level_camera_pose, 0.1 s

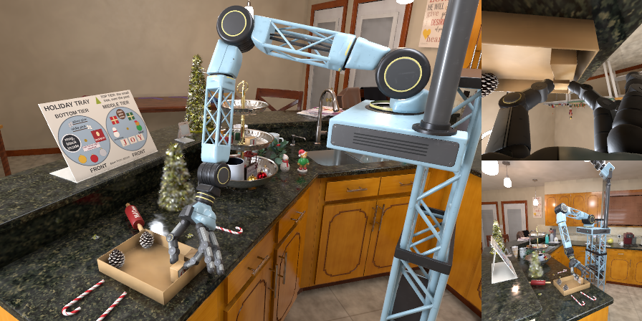R -165 619 805, -31 75 -59, 88 -2 -48, 25, tips 0 -26 175, 30 117 163, 0 22 177, -30 117 163. Base. Camera 681, 1 35 94, 100 -1 0
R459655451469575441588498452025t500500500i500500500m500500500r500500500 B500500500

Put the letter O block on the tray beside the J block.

R457655452469575442588499452010t500509497i500492506m500488496r500492506
